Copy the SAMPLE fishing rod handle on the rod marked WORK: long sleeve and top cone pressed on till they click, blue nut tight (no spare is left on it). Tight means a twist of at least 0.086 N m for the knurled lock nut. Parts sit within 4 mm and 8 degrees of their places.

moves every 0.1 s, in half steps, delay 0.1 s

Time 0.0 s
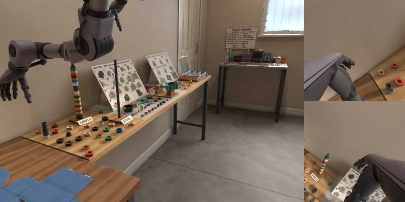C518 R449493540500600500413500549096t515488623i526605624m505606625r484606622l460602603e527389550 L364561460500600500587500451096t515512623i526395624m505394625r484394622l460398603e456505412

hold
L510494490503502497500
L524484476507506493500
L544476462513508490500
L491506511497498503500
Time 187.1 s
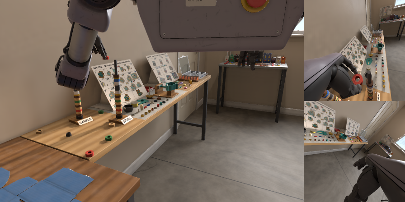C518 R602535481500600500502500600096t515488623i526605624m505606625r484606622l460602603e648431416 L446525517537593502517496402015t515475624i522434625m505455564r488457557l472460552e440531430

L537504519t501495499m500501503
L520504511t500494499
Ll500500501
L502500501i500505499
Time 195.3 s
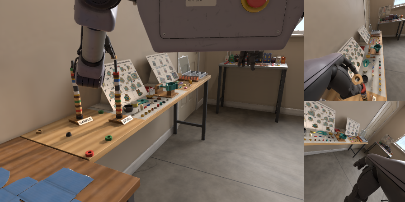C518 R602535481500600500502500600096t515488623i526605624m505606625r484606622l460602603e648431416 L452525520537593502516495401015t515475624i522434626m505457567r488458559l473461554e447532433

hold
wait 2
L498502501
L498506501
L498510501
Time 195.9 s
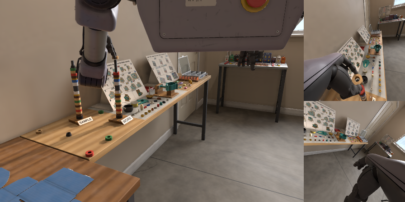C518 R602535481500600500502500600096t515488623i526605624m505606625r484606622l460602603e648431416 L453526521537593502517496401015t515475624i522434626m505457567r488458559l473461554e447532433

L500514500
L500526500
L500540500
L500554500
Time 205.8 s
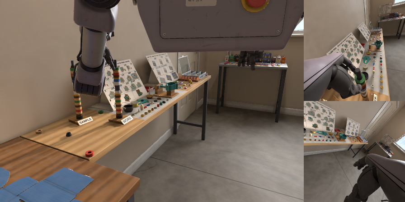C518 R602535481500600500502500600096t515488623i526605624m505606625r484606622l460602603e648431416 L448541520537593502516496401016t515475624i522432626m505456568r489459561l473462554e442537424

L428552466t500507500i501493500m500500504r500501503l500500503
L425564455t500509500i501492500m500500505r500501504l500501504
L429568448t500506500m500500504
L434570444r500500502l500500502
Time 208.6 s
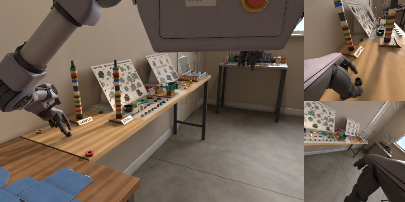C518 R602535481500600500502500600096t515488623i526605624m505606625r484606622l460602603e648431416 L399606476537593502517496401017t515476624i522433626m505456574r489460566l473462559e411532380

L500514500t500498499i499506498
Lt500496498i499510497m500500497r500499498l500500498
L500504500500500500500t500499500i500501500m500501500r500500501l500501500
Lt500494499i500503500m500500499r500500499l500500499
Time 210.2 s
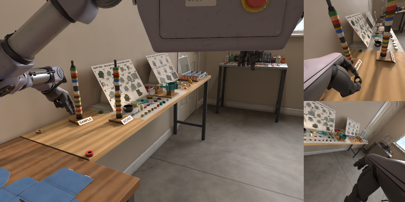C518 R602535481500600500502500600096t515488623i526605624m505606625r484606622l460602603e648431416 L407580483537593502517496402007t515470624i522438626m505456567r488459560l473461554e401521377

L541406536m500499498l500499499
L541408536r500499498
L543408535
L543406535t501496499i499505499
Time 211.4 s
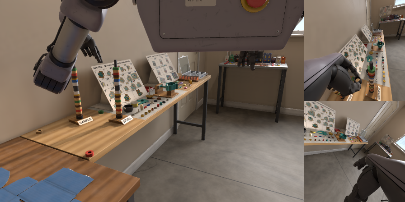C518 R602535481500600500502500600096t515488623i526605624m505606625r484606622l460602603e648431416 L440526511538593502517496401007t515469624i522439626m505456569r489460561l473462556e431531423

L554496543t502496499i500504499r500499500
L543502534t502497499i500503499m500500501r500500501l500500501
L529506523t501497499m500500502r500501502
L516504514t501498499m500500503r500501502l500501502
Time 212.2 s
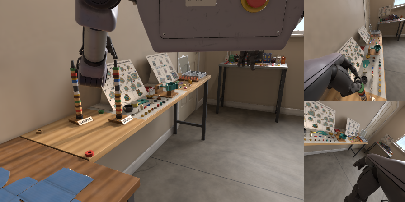C518 R602535481500600500502500600096t515488623i526605624m505606625r484606622l460602603e648431416 L453525521537593502517495401008t515471625i522439626m505456571r489459563l473462557e447532433

Lt501495499i500503499
L498502501t501497499
L498504501
L500508500i500503499m500500501r500500501l500500501
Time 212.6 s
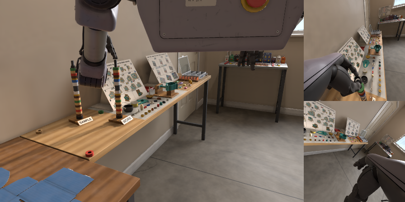C518 R602535481500600500502500600096t515488623i526605624m505606625r484606622l460602603e648431416 L452525521537593502517496401008t515470624i522439626m505456570r489460562l473462556e447532433

L500516500
L500528500t501495499i500505499
L500540500t501494499m500500499r500500499
L500540500l500499499
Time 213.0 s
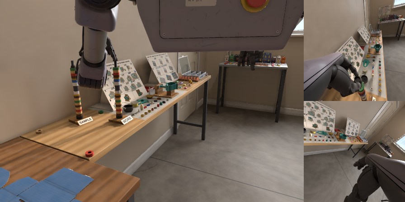C518 R602535481500600500502500600096t515488623i526605624m505606625r484606622l460602603e648431416 L452530521537593502516496401008t515470624i522439626m505456571r489460563l473462557e447534431

L499532498t500495499m500500498r500499498
L500516500
L500506500t501497499
Li500503499m500500501r500500501
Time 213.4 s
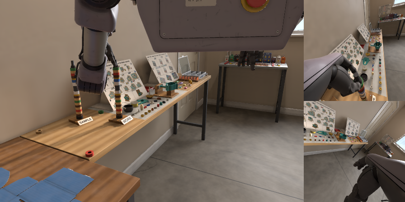C518 R602535481500600500502500600096t515488623i526605624m505606625r484606622l460602603e648431416 L452535521537593502516496401007t515470624i522439626m505456569r488459561l473461556e448536429

Ll500501501
Lt501495499i500504499m500500502r500501502
L500502500t501491498i499508497m500499500r500501500l500501500
L502504499t501488497i499511496m500500497r500500497l500500498
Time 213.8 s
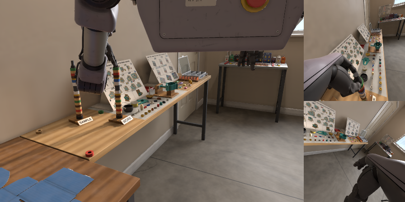C518 R602535481500600500502500600096t515488623i526605624m505606625r484606622l460602603e648431416 L452535521537593502517496401007t515470624i522439626m505456570r489459562l473462556e448536429

L502508499
L502512499t502487497i499512496m500500497l500500498
L502518499t503484495i499515494m500500497r500499497l500499498
L504524499t503480494i499518493m500500497l500499498
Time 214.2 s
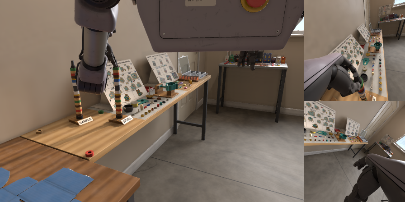C518 R602535481500600500502500600096t515488623i526605624m505606625r484606622l460602603e648431416 L452536521537593503517496401007t515470624i522440625m505456566r488459559l473462554e448536428

L504528499t503478492i499519492m500500497l500499498
L505532496t503473491i498523490m500499498r500499499l500499498
Lt503469488i498526487r500499499
L505530496t504466487i498527486l500499499
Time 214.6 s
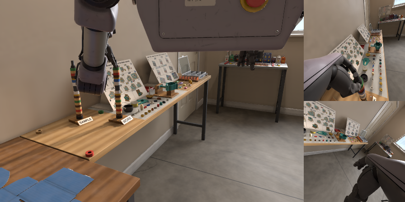C518 R602535481500600500502500600096t515488623i526605624m505606625r484606622l460602603e648431416 L453537521538593503517497401008t514472624i521442624m505455563r488457556l472460551e448537428

hold
Lt504467487i498526487
Lt504468488i498524488
hold
L505528495t503471490i498521490
L505520495t503473491i498520491
L503510495i498519492
L503502495t503475492i498518492
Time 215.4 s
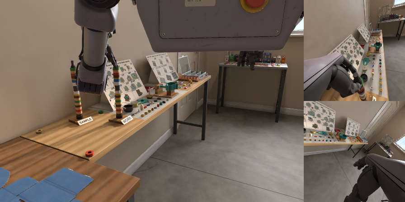C518 R602535481500600500502500600096t515488623i526605624m505606625r484606622l460602603e648431416 L453536521538593503517496401008t514472624i521442624m505455563r488457556l472460551e448536428

L501496498t503476492
L501492498t503480494i498518493
L500490500t503482495i499516494
Lt503485496i499516494
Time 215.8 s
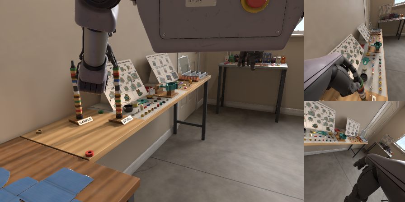C518 R602535481500600500502500600096t515488623i526605624m505606625r484606622l460602603e648431416 L453536520537593502517495402006t514469624i522440626m505455563r488457556l472460551e448536429

Lt503489497i499513495
Lt503492498i499510496
L500494500t502494498i499508497
Lt502496499i500505498
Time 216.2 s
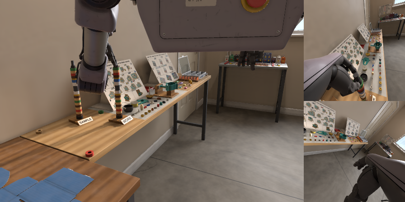C518 R602535481500600500502500600096t515488623i526605624m505606625r484606622l460602603e648431416 L453535521537593502517496402006t514469624i522440625m505455563r488457556l472460551e448536429

L498500501t500499500i500501500
L496502499t499500500i500499500
L491492498t499501500i500498501
L486480494i500498500
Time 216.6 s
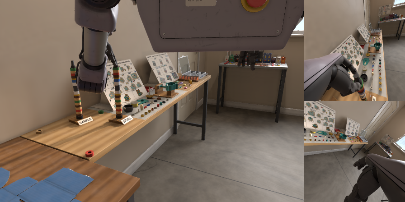C518 R602535481500600500502500600096t515488623i526605624m505606625r484606622l460602603e648431416 L452534521537593502516496401007t514470625i522440625m505455563r488457556l472460551e447535429

L478460481t500502500i500498500m500500501
L473448464t501504500i501495500m500501505r500502505l500501504
L476448438t501507500i501492500m500500506r500501505
L487462416t501509500i501490500m500500506r500501505l500501504
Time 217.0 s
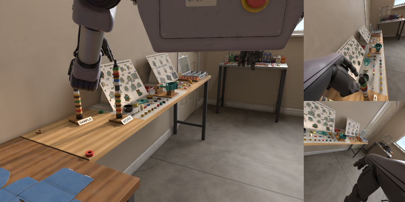C518 R602535481500600500502500600096t515488623i526605624m505606625r484606622l460602603e648431416 L447525515537593503517496401011t514472624i522436626m505456566r488458558l472461553e437533426

L496480405t501511500i501489500m500500506r500501505l500501504
L499496409t501511500i501489500m500501505r500501505l500501504
L503506424t500512500i501489500r500501504
L504512441t500512500i501489500l500501502
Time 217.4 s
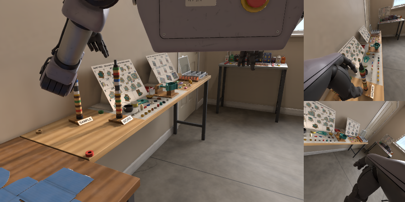C518 R602535481500600500502500600096t515488623i526605624m505606625r484606622l460602603e648431416 L446521496537593503517496402030t515485624i523423626m505456573r489460565l473462558e418531409

L505512461t500509500i501491500m500500501
L504508476
Li500497500
Lt500501500
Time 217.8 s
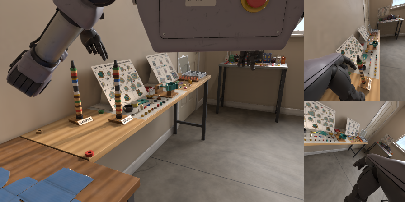C518 R602535481500600500502500600096t515488623i526605624m505606625r484606622l460602603e648431416 L447523488537593502517496401045t515495625i524412626m505457574r489460566l473463559e410527400

hold
L500500500
hold
hold
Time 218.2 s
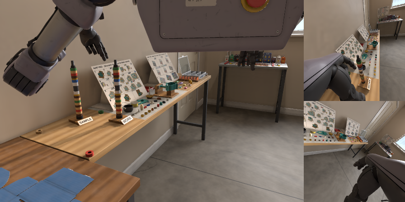C518 R602535481500600500502500600096t515488623i526605624m505606625r484606622l460602603e648431416 L447523488537593502517496401047t515496625i524412626m505456574r489460566l473463559e410527400

hold
hold
hold
hold
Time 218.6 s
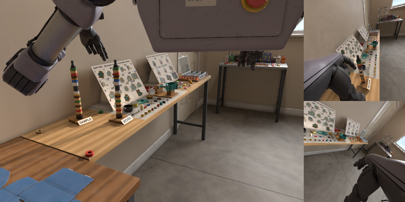C518 R602535481500600500502500600096t515488623i526605624m505606625r484606622l460602603e648431416 L447524488537593502517496401047t515496625i524412626m505456574r489460566l473463559e410527400

hold
hold
hold
hold
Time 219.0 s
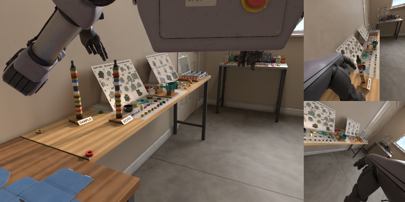C518 R602535481500600500502500600096t515488623i526605624m505606625r484606622l460602603e648431416 L447524488537593502517496401047t515496625i524412626m505456574r489460566l473463559e410527400

done
